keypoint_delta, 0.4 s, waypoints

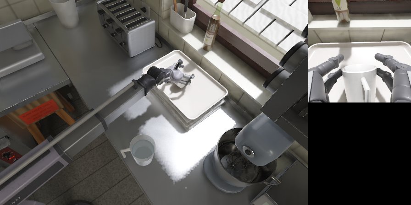R 182 865 741, 66 54 52, 62 0 -79, 65, tips 18 -41 147, 18 40 147, -18 43 146, -18 -45 146. Camera 1025, 1 84 54, 100 -1 0

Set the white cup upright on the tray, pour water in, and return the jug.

R474498479499495506505495499t500499500i500500500m500490500r500513499
